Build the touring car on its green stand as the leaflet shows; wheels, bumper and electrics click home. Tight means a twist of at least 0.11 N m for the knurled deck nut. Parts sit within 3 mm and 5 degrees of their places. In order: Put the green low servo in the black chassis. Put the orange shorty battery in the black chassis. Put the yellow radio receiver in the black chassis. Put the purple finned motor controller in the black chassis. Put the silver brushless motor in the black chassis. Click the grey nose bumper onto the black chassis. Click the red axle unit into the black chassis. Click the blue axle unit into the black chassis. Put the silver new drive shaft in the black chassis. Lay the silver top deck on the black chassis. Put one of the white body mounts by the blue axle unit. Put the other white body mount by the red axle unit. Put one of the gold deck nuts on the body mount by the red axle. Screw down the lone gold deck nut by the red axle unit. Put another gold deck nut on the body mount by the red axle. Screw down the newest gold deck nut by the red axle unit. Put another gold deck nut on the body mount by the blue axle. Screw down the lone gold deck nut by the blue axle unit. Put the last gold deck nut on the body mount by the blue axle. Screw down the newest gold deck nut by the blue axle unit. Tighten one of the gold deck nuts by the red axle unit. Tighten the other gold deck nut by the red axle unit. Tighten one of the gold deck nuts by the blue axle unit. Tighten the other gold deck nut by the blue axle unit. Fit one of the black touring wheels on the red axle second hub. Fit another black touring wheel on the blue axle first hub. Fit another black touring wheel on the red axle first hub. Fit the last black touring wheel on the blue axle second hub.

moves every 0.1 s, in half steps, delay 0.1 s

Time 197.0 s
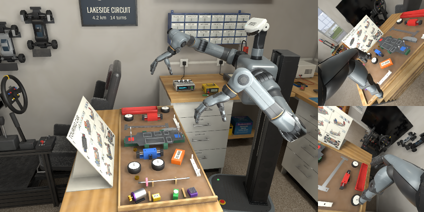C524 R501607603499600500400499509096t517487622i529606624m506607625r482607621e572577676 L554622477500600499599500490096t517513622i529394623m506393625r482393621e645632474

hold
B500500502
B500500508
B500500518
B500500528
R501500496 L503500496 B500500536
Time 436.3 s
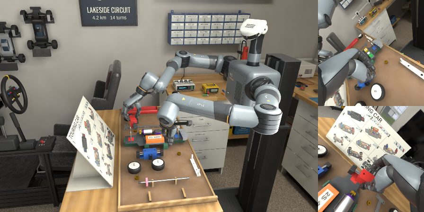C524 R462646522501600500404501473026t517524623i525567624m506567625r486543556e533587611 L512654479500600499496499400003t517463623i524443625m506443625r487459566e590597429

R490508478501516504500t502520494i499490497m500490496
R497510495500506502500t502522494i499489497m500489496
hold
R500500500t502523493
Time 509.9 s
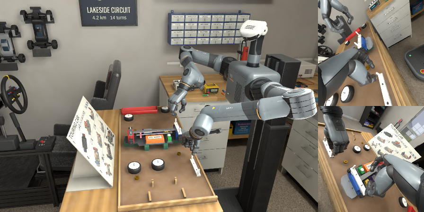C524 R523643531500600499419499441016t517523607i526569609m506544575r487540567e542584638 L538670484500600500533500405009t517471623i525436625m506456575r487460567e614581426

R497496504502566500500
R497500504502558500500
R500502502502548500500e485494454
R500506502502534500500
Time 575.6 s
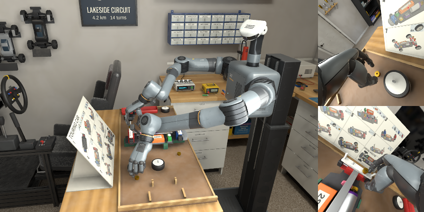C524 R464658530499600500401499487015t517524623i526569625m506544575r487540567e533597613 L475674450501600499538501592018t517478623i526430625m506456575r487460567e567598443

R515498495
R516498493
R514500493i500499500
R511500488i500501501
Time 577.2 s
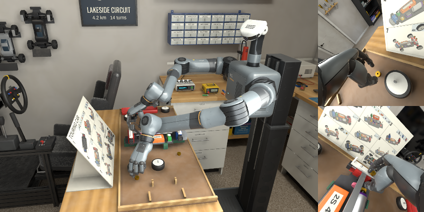C524 R466658523499600500401499486017t517525623i526572625m506544575r487540567e532597608 L475674449500600499538501592018t517478623i526430625m506456575r487460567e567598443

R487500504i500501500 L500500502
R489500504i500499500 L502500500
R491500504i500497500
R491500506i500496500
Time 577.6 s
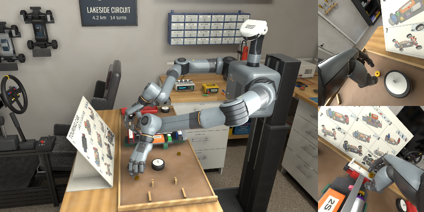C524 R464658523499600500401499487017t517524623i526573625m506544575r487540567e532598607 L475674450500600499538501592018t517478623i526430625m506456575r487460567e567598443

R492500509i500496499
R494498509i500496499
R496498511i500496499
R496498509i500496500 L500498500
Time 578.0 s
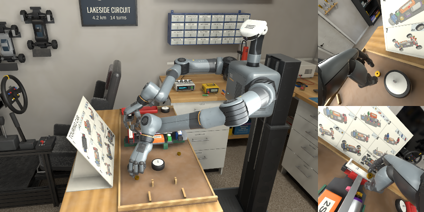C524 R462658525499600500401499487016t517524623i526570625m506544575r487540567e532598608 L475674450501600499538501592018t517478623i526430625m506456575r487460567e567598443

R499500506
hold
Ri500496499
hold
R500498500 L500506502
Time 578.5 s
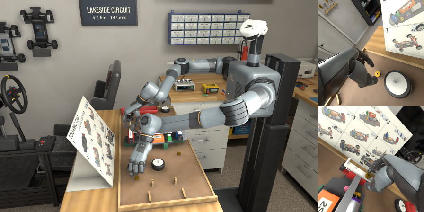C524 R461658526499600500401499487015t517524623i526569625m506544575r487540567e532598608 L475674450500600499538501592018t517478623i526430625m506456575r487460567e567598443

R496496501i500496499 L500520502500498502500
R494490499 L500532500
R496478499e499484496 L500534500e499512504
R498464500t500498500i500501500e500478500 L500524498t500496500i500504500e497512504
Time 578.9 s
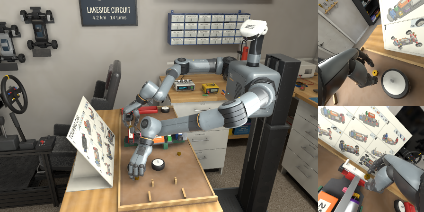C524 R460657526499600500401499487014t517524623i525566624m506544575r487540567e532598608 L475678450500600499537501593018t517478623i526430625m506456575r487460567e566600444

R502444502i500504500e501468504 L500510500t500490500i499509500
R508440510500494500500i500504501e502468519 Lt500498500i500501500
R523462527500482498500 Lt500494499i499505499m500500498r500500498
R536494546500472498500 Lt501490497i499509497m500500497r500500497
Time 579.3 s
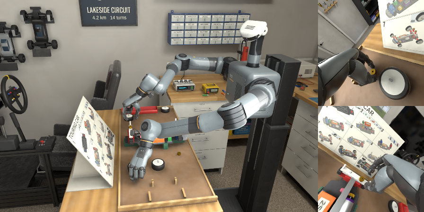C524 R461646527499600500401499483017t517523623i526569625m506544575r487540567e533592610 L475681450500600499537501593010t517472624i525435625m506456575r487460567e566602444

R549530563500460500500 Lt501489497i499511497m500500497r500500497
R557556573500454500500 Lt500503501i500497501m500500502r500500502
R560576575500452498500 Lt501500500i500500501m500500502r500500502
R554588566500458498500e534524582 Lt501496499i500504499m500500499r500500499
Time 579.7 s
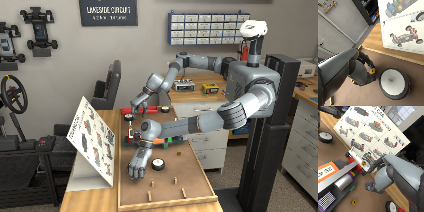C524 R472653541499600500411499455017t517522623i526570625m506544575r487540567e537593629 L475681450500600499537501593006t517470623i525437624m506456573r487460565e566602445

R541590549500468498500e526524552 Lt501491498i499510497
R527578530500478498500 Lm500500497r500500497
R513558515 Lt501492498m500500497r500500497
R503534505 Lt501492498m500500497r500500497
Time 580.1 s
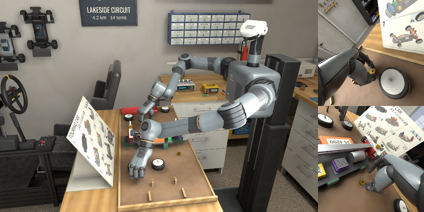C524 R480670550499600501422500437017t517522623i526570625m506544575r487540567e542598642 L475681450500600499537501593004t516468623i525439624m506456571r487460563e566602445

R502516500 Lm500500497
Lm500500497r500500497
hold
Lt502491498m500500497r500499497
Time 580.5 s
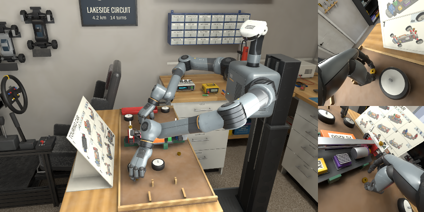C524 R480673550500600501422500437017t517522623i526570625m506544575r487540567e543601642 L475681450500600499537501593004t516468623i525439624m506456567r487460560e566602445

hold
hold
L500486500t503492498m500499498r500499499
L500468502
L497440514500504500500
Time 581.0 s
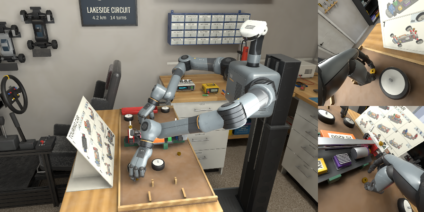C524 R480673550500600501422500437017t517522623i526570625m506544575r487540567e543601642 L475680450500600499537501593004t516468623i525439624m506456565r487459557e566601444

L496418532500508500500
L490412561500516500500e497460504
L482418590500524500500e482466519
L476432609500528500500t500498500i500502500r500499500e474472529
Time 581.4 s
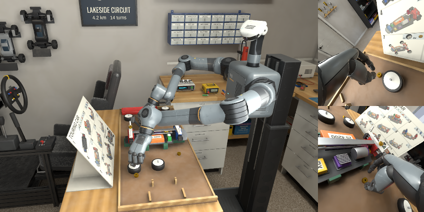C524 R480673550499600501422500437017t517522623i526570625m506544575r487540567e542601642 L473662459499600499545501589000t519461621i524446622m506455564r487458557e566593445

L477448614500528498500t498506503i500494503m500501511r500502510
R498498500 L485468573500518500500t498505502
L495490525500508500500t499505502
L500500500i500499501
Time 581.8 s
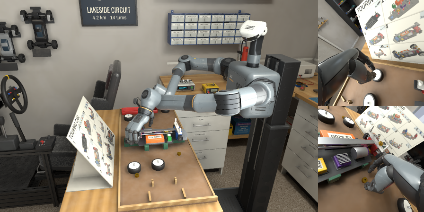C524 R480673550500600500422500437017t517522623i526570625m506544575r487540567e543601642 L469653478499600499559502581000t517464623i524442624m506457571r487460564e561591450

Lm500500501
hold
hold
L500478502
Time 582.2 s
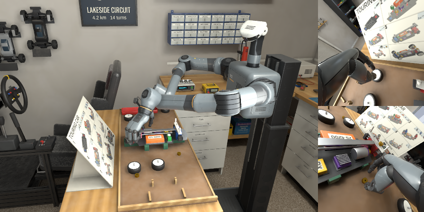C524 R480673550499600501422500437017t517522623i526570625m506544575r487540567e543601642 L469653478499600499560501580001t517466624i525441625m506456575r487460567e561591450

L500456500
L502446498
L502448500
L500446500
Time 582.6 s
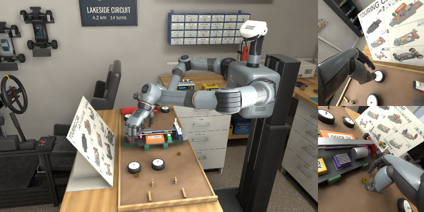C524 R480673550500600501422500437017t517522623i526570625m506544575r487540567e542601642 L469646478499600499559501580001t517466624i525441625m506456575r487460567e562588449

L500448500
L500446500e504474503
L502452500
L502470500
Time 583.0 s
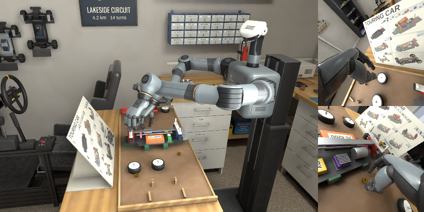C524 R480673550500600501422500437017t517522623i526570625m506544575r487540567e543601642 L469634478499600499559501580001t517466624i525441625m506456575r487460567e563584450

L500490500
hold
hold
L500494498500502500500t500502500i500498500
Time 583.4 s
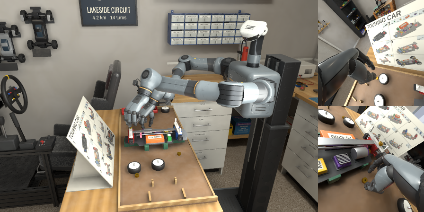C524 R480673550500600501422500437017t517522623i526570625m506544575r487540567e543601642 L469630478499600499559501580001t517466624i525441625m506456575r487460567e563582450

L503490495500504500500t500507500i501493500
L505504485500510500500t500511500i501489500
L506528473500516500500
L506556458500524500500
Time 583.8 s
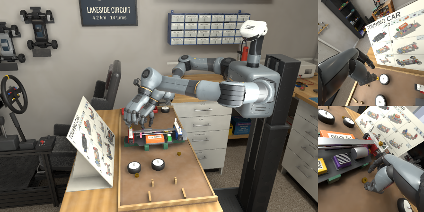C524 R480673550500600500422500437017t517522623i526570625m506544575r487540567e543601642 L469630476499600499562501578009t517472624i525435625m506456575r487460567e564582448

L508576449500530500500
L511590445500534500500e541526459
L511598443500536500500e542522464
L511600445500534500500
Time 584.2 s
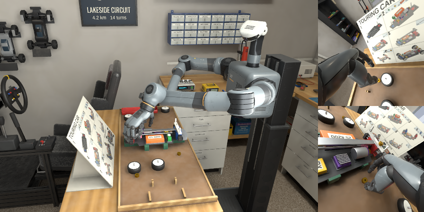C524 R480673550500600500422500437017t517522623i526570625m506544575r487540567e543601642 L471645466500600499577501563018t517477624i526430625m506456575r487460567e572587440

L510600449500532500500
L508590459502526500500
L506576469502520500500
L504552480500512502500
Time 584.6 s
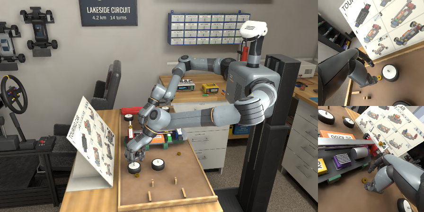C524 R480673550499600501422500437017t517522623i526570625m506544575r487540567e543601642 L473666456501600499590500543018t517477624i526430625m506456575r487460567e578593435

L502532492
L500514500
hold
L500500500
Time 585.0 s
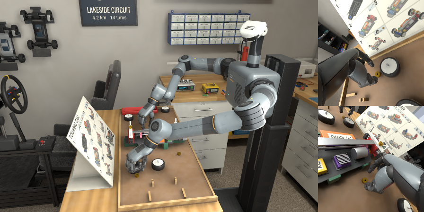C524 R480673550499600501422500437017t517522623i526570625m506544575r487540567e543601642 L474674453500600499592500538018t517477624i526430625m506456575r487460567e578597435

hold
L500502500
L500516500
L502532502502500498500
L502536500
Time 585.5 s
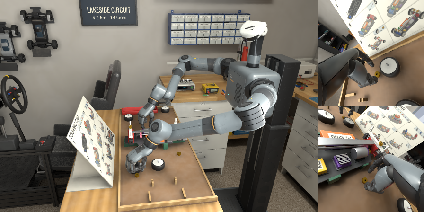C524 R480673550499600501422500437017t517522623i526570625m506544575r487540567e543601642 L474676453500600499592500539018t517477624i526430625m506456575r487460567e578598435

L500528500
L500514500
hold
L502504500
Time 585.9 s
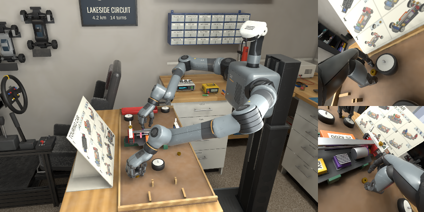C524 R480673550500600501422500437017t517522623i526570625m506544575r487540567e543601642 L474681454500600500592500539018t517477624i526430625m506456575r487460567e577600435

Lt500496500i500504500
Lt500494500i499509500
Li500506500
Lt500495500i499507500
